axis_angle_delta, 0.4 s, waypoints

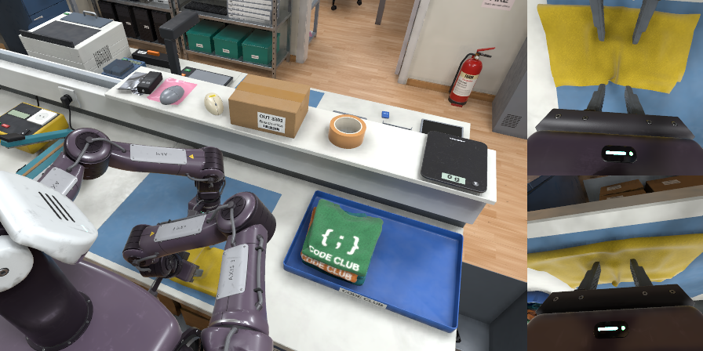R 401 106 17, 47 -2 -88, 4 100 0, 54. L 505 102 50, -24 1 -97, 5 100 0, 35. Base. Camera -15 -320 975, 64 28 -72, 40 -92 -1

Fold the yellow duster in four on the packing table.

right position: -2.2 0.0 -0.2; rotation: 0.22 0.97 0.04 0.3; gripper: 5.4
left position: 0.0 0.0 0.0
base: 0.0 0.0 0.0
